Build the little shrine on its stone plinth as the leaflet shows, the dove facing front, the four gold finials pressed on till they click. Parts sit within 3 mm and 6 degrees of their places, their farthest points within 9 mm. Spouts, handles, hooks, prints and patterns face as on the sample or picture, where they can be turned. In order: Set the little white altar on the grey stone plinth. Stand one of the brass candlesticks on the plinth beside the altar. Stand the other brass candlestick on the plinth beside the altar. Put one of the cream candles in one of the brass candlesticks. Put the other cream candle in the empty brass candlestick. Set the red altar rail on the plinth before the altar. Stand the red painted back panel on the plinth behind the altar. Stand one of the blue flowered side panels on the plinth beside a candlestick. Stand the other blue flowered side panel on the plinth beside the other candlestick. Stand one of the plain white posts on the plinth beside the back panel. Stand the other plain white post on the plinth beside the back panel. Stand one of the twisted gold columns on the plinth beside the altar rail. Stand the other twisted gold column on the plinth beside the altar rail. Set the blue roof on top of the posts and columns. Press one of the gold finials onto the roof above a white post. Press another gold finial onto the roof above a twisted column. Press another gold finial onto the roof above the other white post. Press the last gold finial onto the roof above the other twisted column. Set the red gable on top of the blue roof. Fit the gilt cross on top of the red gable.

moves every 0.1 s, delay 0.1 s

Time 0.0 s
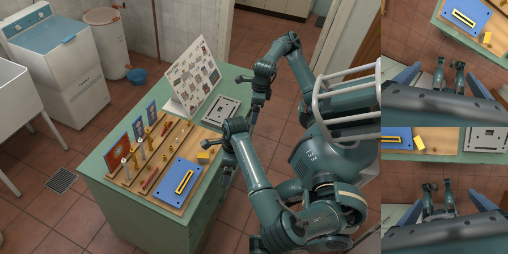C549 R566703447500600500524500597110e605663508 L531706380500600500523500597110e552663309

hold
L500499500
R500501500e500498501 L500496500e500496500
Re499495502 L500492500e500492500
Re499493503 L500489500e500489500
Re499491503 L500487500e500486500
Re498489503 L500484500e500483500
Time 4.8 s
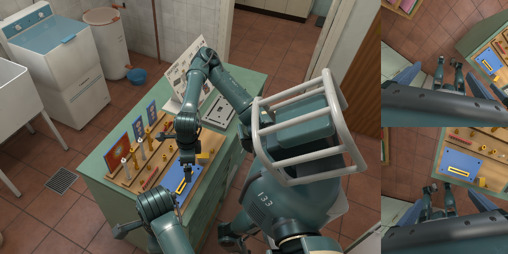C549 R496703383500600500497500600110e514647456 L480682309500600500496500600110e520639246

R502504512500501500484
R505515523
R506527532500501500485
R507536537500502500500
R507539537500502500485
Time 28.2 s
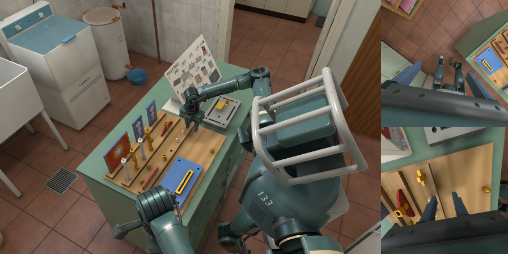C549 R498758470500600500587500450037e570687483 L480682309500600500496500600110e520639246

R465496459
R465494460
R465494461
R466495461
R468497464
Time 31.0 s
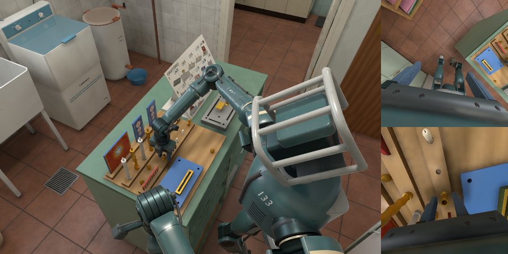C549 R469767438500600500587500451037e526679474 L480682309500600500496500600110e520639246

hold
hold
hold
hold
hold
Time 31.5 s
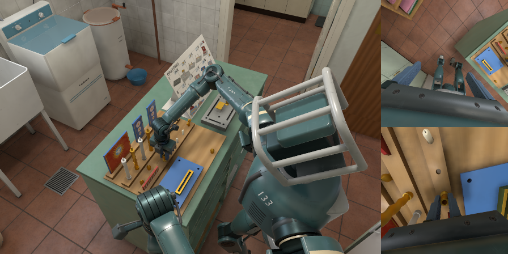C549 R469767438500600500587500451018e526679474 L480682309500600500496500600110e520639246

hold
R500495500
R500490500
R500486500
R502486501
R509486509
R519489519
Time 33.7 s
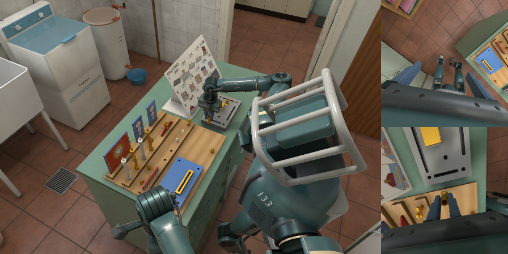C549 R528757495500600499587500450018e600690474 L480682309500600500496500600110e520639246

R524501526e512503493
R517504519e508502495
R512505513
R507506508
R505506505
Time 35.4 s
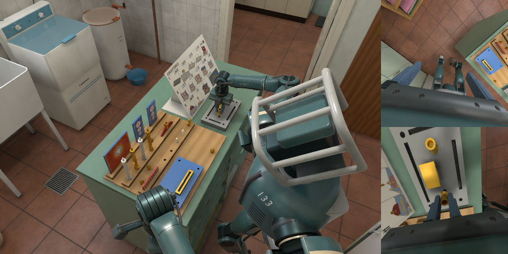C549 R540762507500600500587500450018e604691471 L480682309500600500496500600110e520639246

R501505500
R500505500
R499505500
R500505500
R500505500
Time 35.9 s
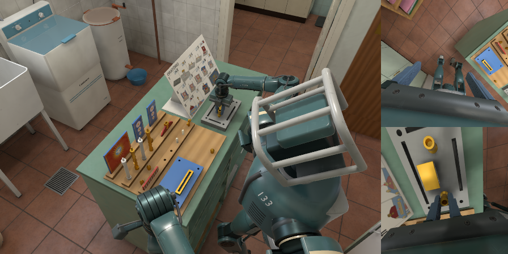C549 R540764507500600500587500450018e604692471 L480682309500600500496500600110e520639246

R500505500
R500505500e499504500
R500505500e499505500
R500505500
R500503500
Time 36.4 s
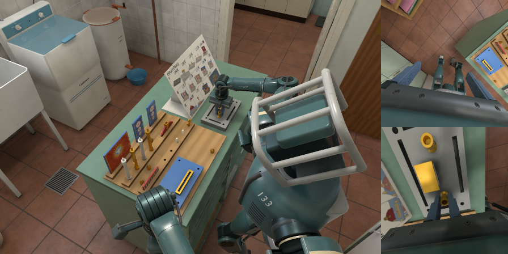C549 R540767507500600500587500450018e603693471 L480682309500600500496500600110e520639246

hold
hold
R500501500
R500500500500500500513
hold
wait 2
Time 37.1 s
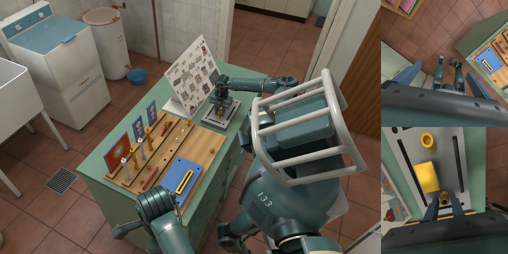C549 R540767507500600500587500450031e603693471 L480682309500600500496500600110e520639246

R500499500
R500493500
R499485499
R495478497
R487476492
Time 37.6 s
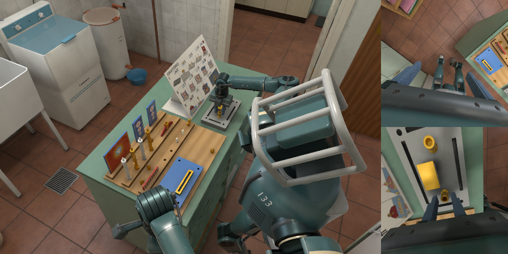C549 R539761506500600500587500450031e604691471 L480682309500600500496500600110e520639246

R473485483e486498508
R460495475e474502513
R454499472e468501515
R453498471e464498515
R454496470e461495514
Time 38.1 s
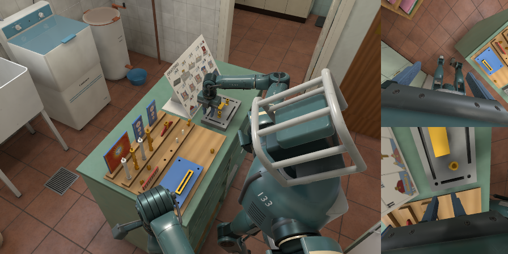C549 R519757495501600500587500450031e591690478 L480682309500600500496500600110e520639246

R454495470e461494512
R455495471
R458496474
R466500478
R474504483
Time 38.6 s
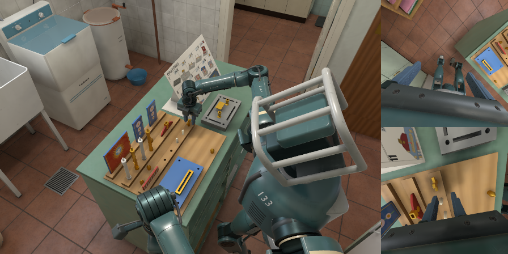C549 R496755481501600500587500450031e569686483 L480682309500600500496500600110e520639246

R483506489
R490507494
R496507497
R498506499
R499504499
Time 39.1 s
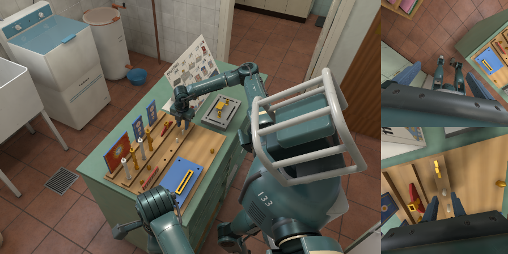C549 R491758477500600500587500450031e563684484 L480682309500600500496500600110e520639246

R500502500
hold
hold
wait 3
R500505499499499500500
R500511499
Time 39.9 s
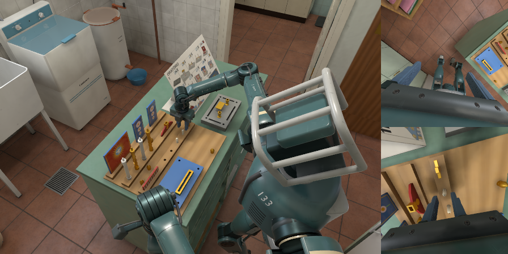C549 R491760477500600500587500451031e562684484 L480682309500600500496500600110e520639246

R500516500500499501500
R500518500
R500516500500500500500
R500512500
R500507500
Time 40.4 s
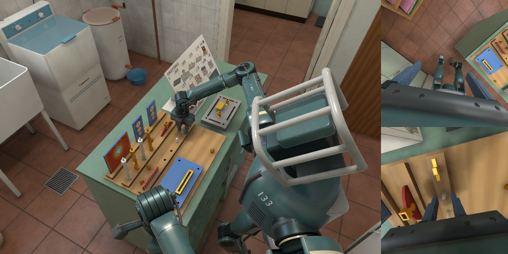C549 R491767477500600499587500451031e559683484 L480682309500600500496500600110e520639246

hold
hold
R500500500500500500469
hold
hold
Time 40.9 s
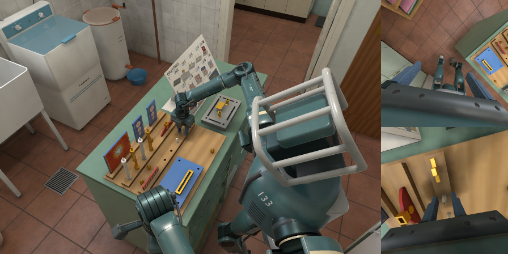C549 R491768477500600499587500451024e559683484 L480682309500600500496500600110e520639246

hold
hold
hold
R500499500
R500495500
R500490500
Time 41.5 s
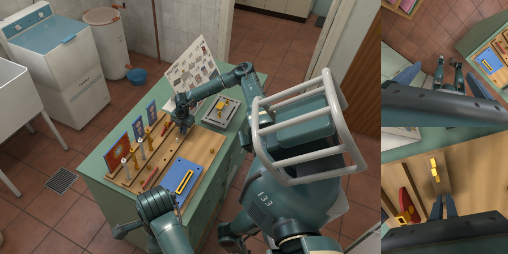C549 R491768477500600499587500451010e559683484 L480682309500600500496500600110e520639246

R500487500
R501485501
R506482504
R515481509
R528482516
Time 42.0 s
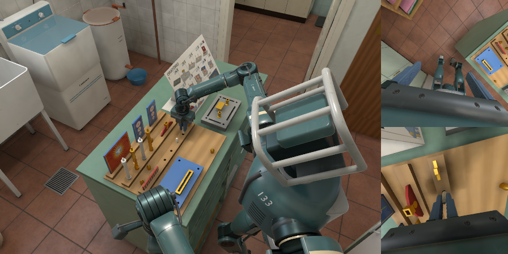C549 R493760478500600499587500451010e566684484 L480682309500600500496500600110e520639246

R538485522e546513495
R542488528
R542490531
R541491534
R539492536
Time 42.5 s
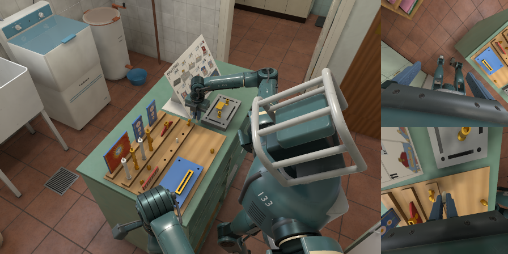C549 R513753491499600499587500451010e589689479 L480682309500600500496500600110e520639246

R538493538e525504490
R537494539e522506490
R536494539
R536494539
R536494539
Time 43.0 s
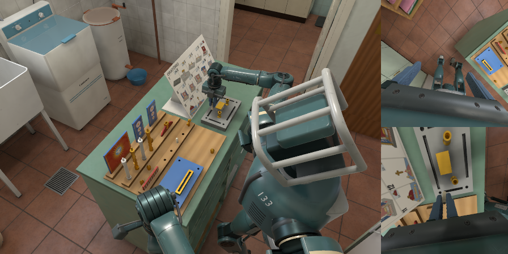C549 R536749513499600499587500451010e600690474 L480682309500600500496500600110e520639246

R535496537e506500497
R530499532e503503498
R523502526
R517504519
R512505513
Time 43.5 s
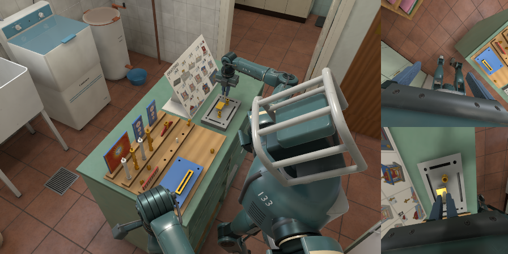C549 R550748527499600499587500451010e601690473 L480682309500600500496500600110e520639246

R507506508
R504506505
R502505502
R501504501
R500503500
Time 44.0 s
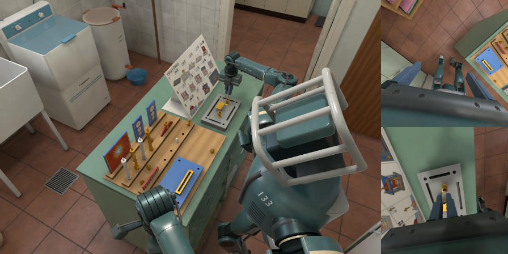C549 R553752530499600499587500451010e601690473 L480682309500600500496500600110e520639246

R500502500
hold
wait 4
R500501500
R500503500
R499505500
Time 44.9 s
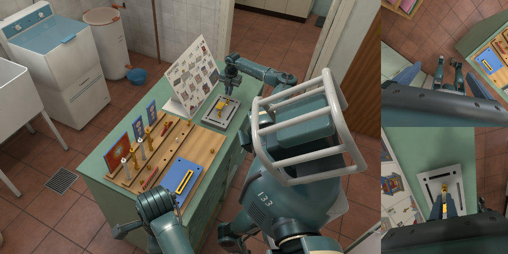C549 R553753530499600499587500451010e601690473 L480682309500600500496500600110e520639246

R499505500
R500505499
R500506499
R500506500
R500505500
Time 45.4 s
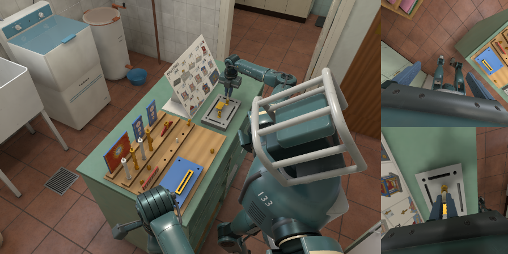C549 R553755530499600499587500451010e600691473 L480682309500600500496500600110e520639246

R500505500
R500507500
R500508500
R500508500e499505500
R500508500e499506500
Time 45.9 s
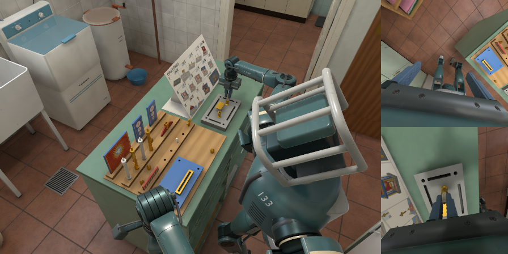C549 R553757530499600499587500451010e600692473 L480682309500600500496500600110e520639246

R500508500
R500507500
hold
hold
R500503500
R500501500500501500513
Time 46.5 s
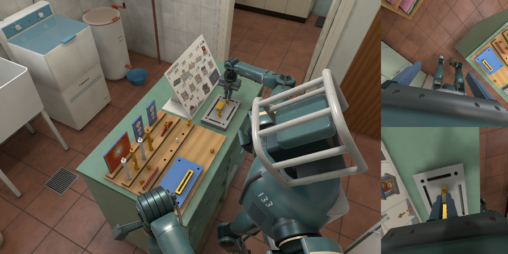C549 R553759530499600499587500451010e600692473 L480682309500600500496500600110e520639246

R500500500
R501500500500500500500
hold
R500499500
R500492500
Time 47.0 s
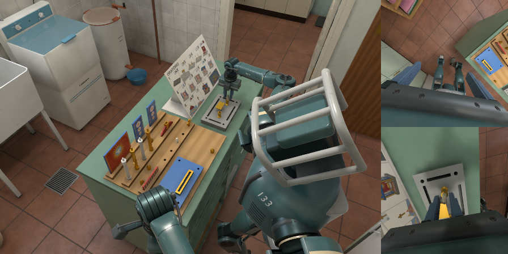C549 R553759530499600499587500451023e600692473 L480682309500600500496500600110e520639246

R499484500
R497477497
R492474492e502494500
R479483479e502498499
R467495467500500500503e498501501
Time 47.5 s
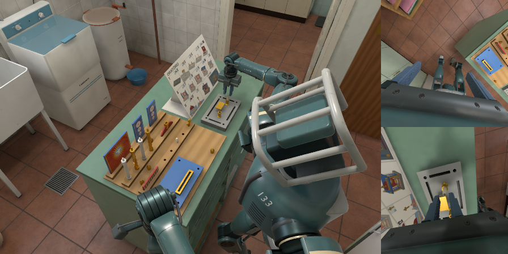C549 R551749528499600500587500451023e601690473 L480682309500600500496500600110e520639246

R460505461e492502504
R459508460500500500505e490501505
R459509459e485502507
R460508459
R460507460
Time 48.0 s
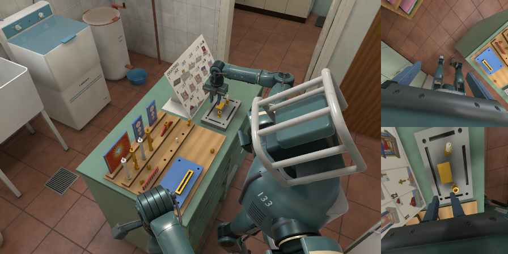C549 R529751508500600500587500451028e595690476 L480682309500600500496500600110e520639246

R460506459
R460504459e471498510
R459503459e466497510
R459501460e462495509
R460499460
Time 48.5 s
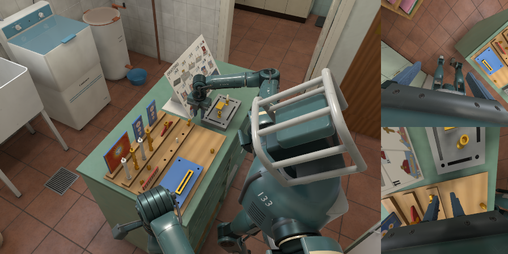C549 R505754485501600500587500451028e578688482 L480682309500600500496500600110e520639246

R461499460
R463501461
R468504467
R475506474
R484508483
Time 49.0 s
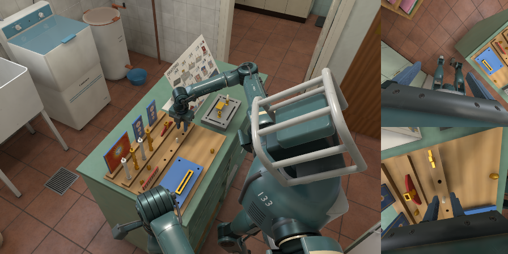C549 R487754468500600500587500451028e557682483 L480682309500600500496500600110e520639246

R490509490
R495508496
R498506498
R499504499
R500502500
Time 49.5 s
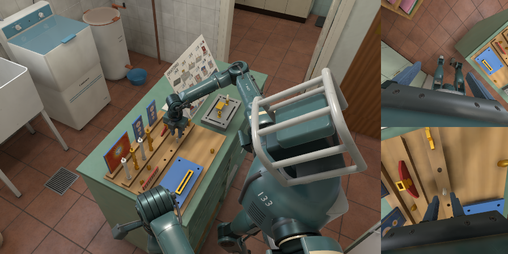C549 R483758464500600500587500451028e552682483 L480682309500600500496500600110e520639246

hold
hold
hold
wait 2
R500504500
R500508500
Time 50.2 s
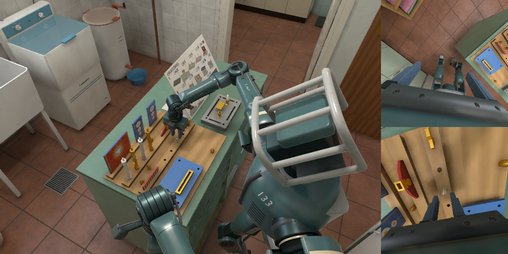C549 R483759464500600500587500451028e552682483 L480682309500600500496500600110e520639246

R501511500
R501513501
R500514500
R500514500
R500511500
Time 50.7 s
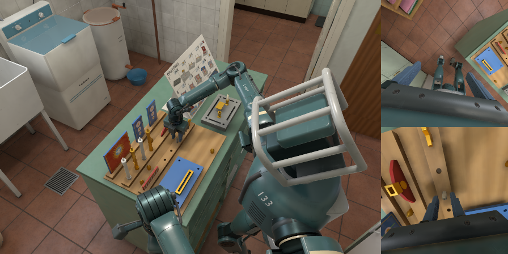C549 R483766464500600500587500451028e550682483 L480682309500600500496500600110e520639246

R500508500
hold
R500502500
hold
R500500500500500500472
hold
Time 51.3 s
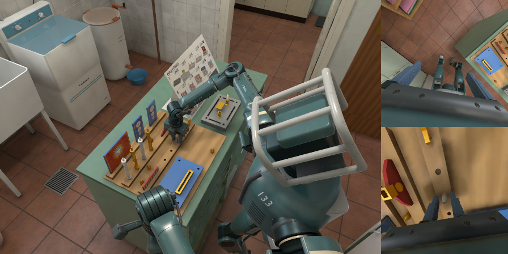C549 R483768464500600500587500451028e549682482 L480682309500600500496500600110e520639246

hold
hold
hold
hold
R500497500
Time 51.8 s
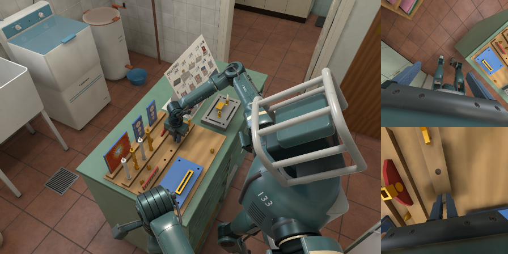C549 R483768464500600500587500451010e549682482 L480682309500600500496500600110e520639246

R500493500
R500489500
R500486500
R504485503
R510484508
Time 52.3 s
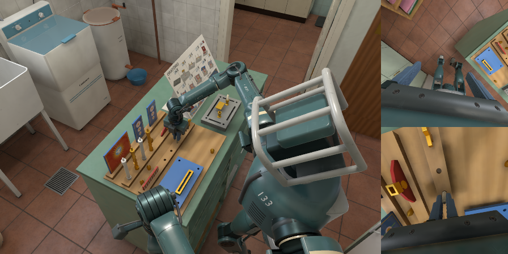C549 R485761465500600500587500451010e552682483 L480682309500600500496500600110e520639246

R520487516
R532492524e543508502
R539495530e551512500
R542495533
R542494533
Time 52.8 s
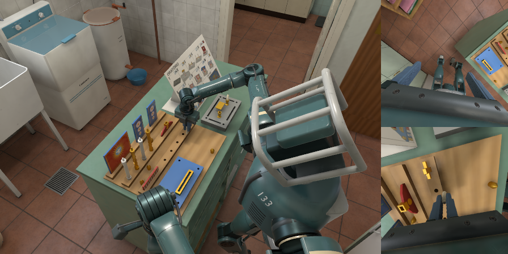C549 R501757477499600500587500451010e574686483 L480682309500600500496500600110e520639246

R541492533
R540489533e543508488
R540488533500501500500
R540488532
R539488532
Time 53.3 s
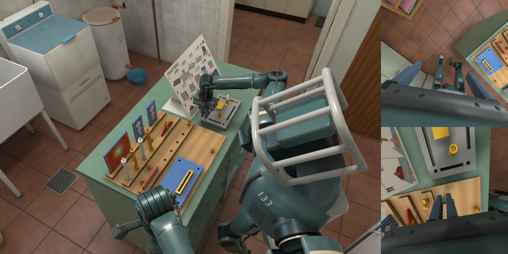C549 R523752494499600499587500450010e596689476 L480682309500600500496500600110e520639246

R534490528e522502489
R529494524e516504491
R522498518
R517501513
R511504509
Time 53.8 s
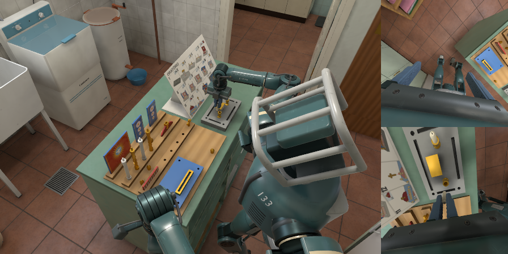C549 R538749505499600499587500450010e605690471 L480682309500600500496500600110e520639246

R507505506
R504505503500500499500
R502504502
R500503501
R500503500
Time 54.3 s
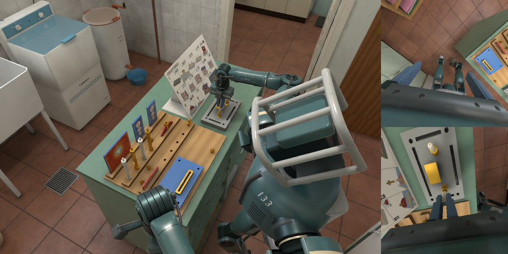C549 R540752507500600499587499450010e605690471 L480682309500600500496500600110e520639246

hold
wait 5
R500501500
R500503500
R500505500
R499505500
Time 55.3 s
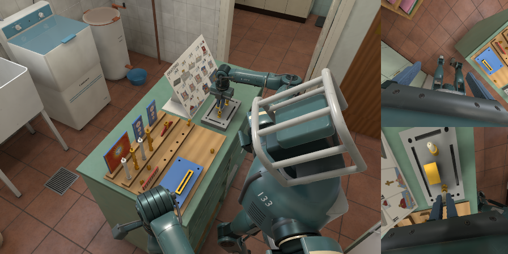C549 R540753507500600499587500450010e605690471 L480682309500600500496500600110e520639246

R499505500
R500505500
R500505500
R500506500
R500506500e500506499
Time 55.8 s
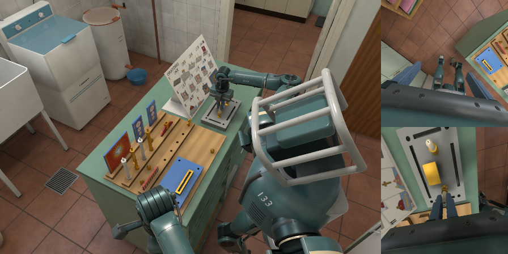C549 R540755507500600500587500450010e605690471 L480682309500600500496500600110e520639246

R501508500e500506499
R501510500
R501512500
R501514500
R501515500
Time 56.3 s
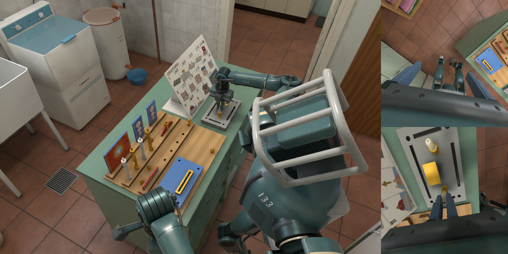C549 R540756506500600500587500450011e605691471 L480682309500600500496500600110e520639246

R501514500
hold
hold
hold
hold
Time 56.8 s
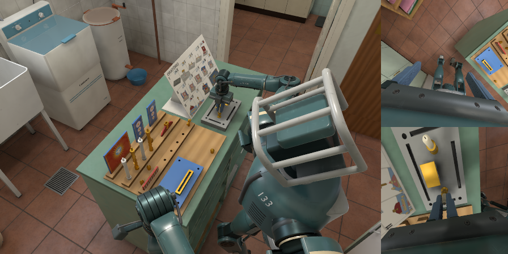C549 R540759507500600500587500450010e604692471 L480682309500600500496500600110e520639246

R500501500
R500500500500500500513
hold
hold
hold
R500499500
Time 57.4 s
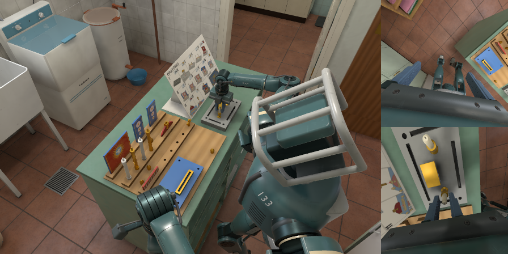C549 R540759506500600500587500450023e604691471 L480682309500600500496500600110e520639246

R500493500
R500485499
R499476498
R495472495e501497500
R484480482e495500503
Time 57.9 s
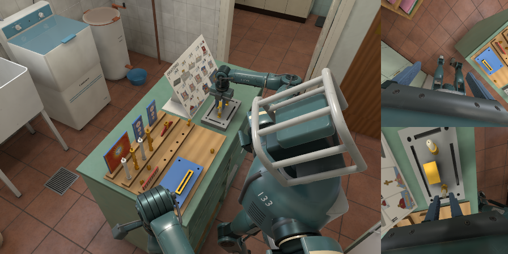C549 R539750506500600500587500450023e605690471 L480682309500600500496500600110e520639246

R472491467e488500507
R465500459e483499510
R463505457e478499512
R463507457e474499513
R464507457499500501500
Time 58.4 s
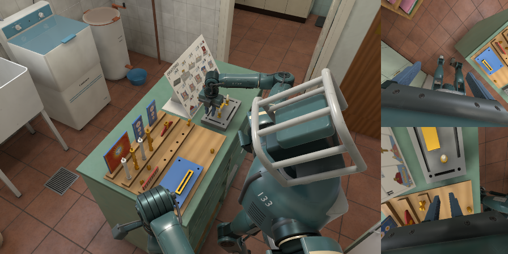C549 R521749486500600500587500450023e595689476 L480682309500600500496500600110e520639246

R464507457
R464507457499500500503
R465507457
R465507457
R464506457500500501500
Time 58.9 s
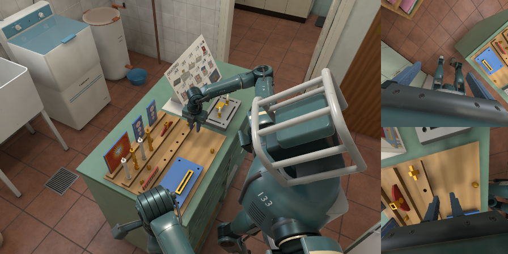C549 R502753464501600500587499450026e572685483 L480682309500600500496500600110e520639246

R464505457
R464505458
R464504458
R463502458e442489486 Le500500500
R463501457
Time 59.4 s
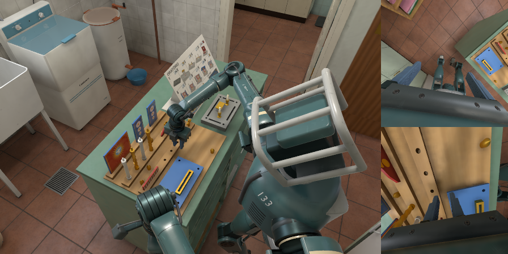C549 R482755441500600500587500450026e542680481 L480682309500600500496500600110e520639246

R463499458500499501500
R464499458
R464500458
R466502461
R471504467
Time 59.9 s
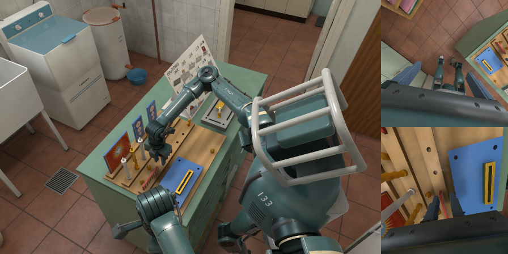C549 R460756418500600500587500451026e515678467 L480682309500600500496500600110e520639246

R478506475
R486508484
R491509490
R495507495e494499493
R498506498e497499497
